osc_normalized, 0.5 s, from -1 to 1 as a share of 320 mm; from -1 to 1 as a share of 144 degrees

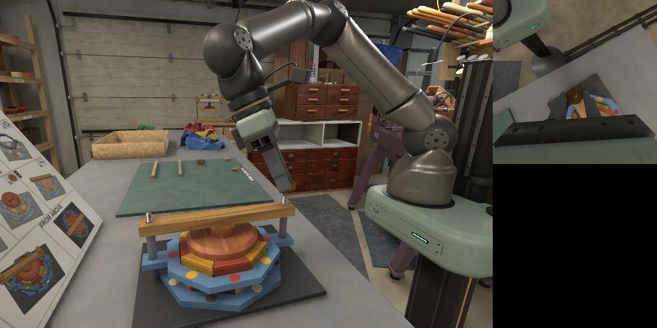R 483 134 152, -39 18 -90, 41 91 0, 31. Base. Camera 646 517 293, -24 -93 -27, -97 24 1

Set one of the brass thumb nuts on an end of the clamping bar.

[-0.002, -0.008, -0.032, 0.000, 0.000, 0.000, 0.67, 0.000, 0.000, 0.000]
